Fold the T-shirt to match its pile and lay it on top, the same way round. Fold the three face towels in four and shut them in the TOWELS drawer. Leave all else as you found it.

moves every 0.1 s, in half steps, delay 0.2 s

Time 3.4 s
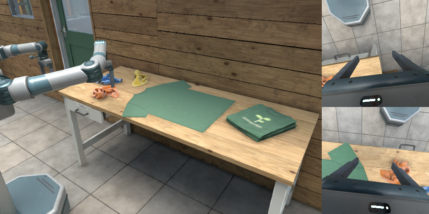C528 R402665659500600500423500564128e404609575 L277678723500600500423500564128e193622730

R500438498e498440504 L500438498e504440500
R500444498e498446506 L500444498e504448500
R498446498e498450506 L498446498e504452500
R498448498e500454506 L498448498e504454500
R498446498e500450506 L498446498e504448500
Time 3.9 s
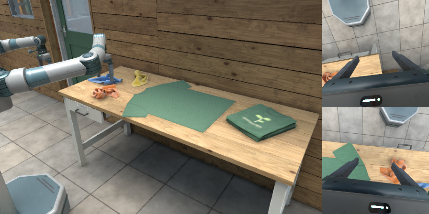C528 R402654659500600500423500564128e404598575 L277668723500600500423500564128e193611730

R498442498e500446504 L500442498e504444500
R500438498e498442504 L500438498e506440502
R500442498e498446506 L500442498e504446500
R500446498e498450506 L498446498e504450500
R498450498e500454506 L498450498e504454500
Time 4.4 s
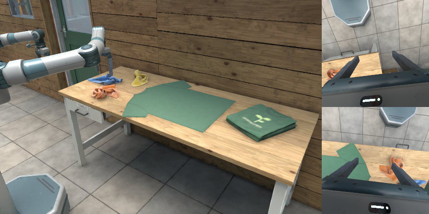C528 R402643659500600500423500564128e404587575 L277657723500600500423500564128e193600730

R498446498e500450506 L498446498e504448500
R498442498e500446504 L500442498e504444500
R498444496e500444504 L500444498e504444500
R498452496e500448504 L500450498e504448500
R498462496e500462502 L498462498e504460502
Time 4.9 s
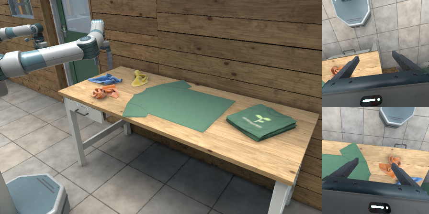C528 R402633660500600500423500564128e404577575 L277646723500600500423500564128e193589730

R500474498e498472508 L498474498e504474502
hold
hold
hold
hold
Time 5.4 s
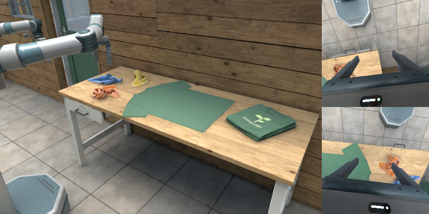C528 R402627659500600500423500564128e404571575 L277641723500600500423500564128e193584730

hold
L500496498
B501496500
B503490500
B505484501
B506478501
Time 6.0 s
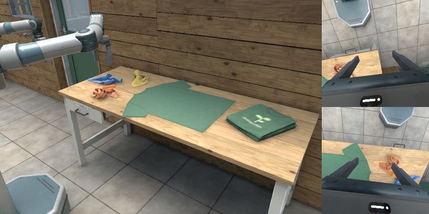C528 R402627659500600500423500564128e405571574 L278640723500600500423500564128e195583729

B508472501
B510466501
B511461502
B513456502
B514451502
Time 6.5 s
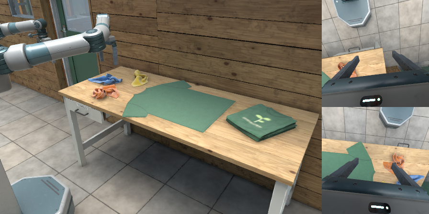C528 R416627654500600500423500564128e421571568 L291640717500600500423500564128e209583722

B515447502
B516443503
R500498496 B518439503
B519436503
B519434502
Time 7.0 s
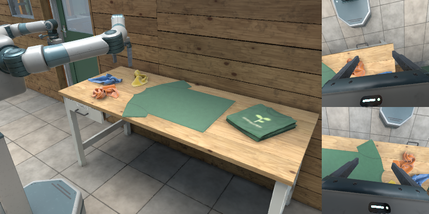C528 R442627644500600500422500563128e448571558 L316640705500600500423500563128e235583709

B519431502
B520430503
B521429503
B521429503
B521428503
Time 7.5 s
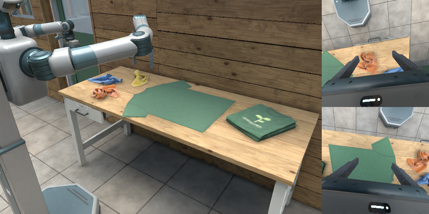C528 R476627630500600500422500562128e484571544 L350640691500600500422500562128e269583694

B520429503
B520430503
B520432503
B519434503
B518437502
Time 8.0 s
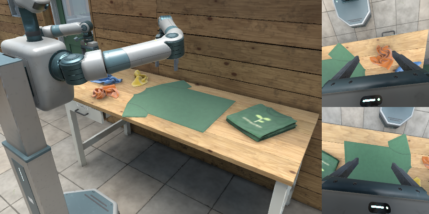C528 R512627617500600500421500561128e520571531 L385640676500600500421500562128e304583678

B517441502
B516444502
B515448502
B514452502
B512457502
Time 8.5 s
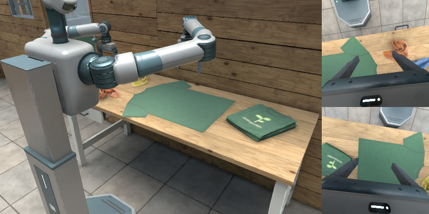C528 R542627606500600500421500561128e550571520 L415640664500600500421500561128e333583666

B511462502
B509468502
B507474501
B506480501
B505486501
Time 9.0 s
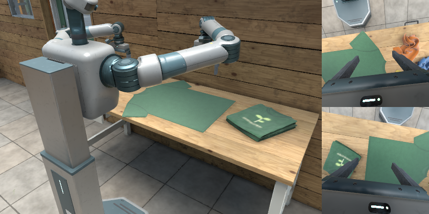C528 R562627599500600500420500560128e569571514 L434640656500600500420500560128e351583658

B502492500
hold
hold
hold
hold
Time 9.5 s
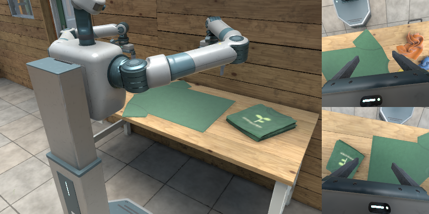C528 R567627597500600500420500560128e573571512 L439640654500600500420500560128e354583657

hold
hold
hold
hold
hold
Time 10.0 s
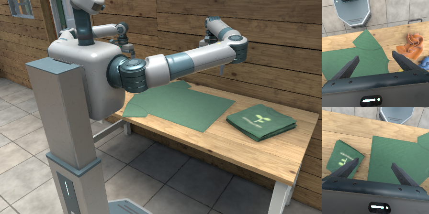C528 R567627597500600500420500560128e573571513 L439640654500600500420500560128e354583657

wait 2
E505502
E525509
E557520
E590533
E616542
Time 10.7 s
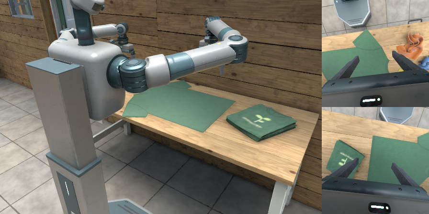C528 R566627597500600500420500560128e573571512 L439640654500600500420500560128e354583657

E627546
E621544
E599536
E565523
hold
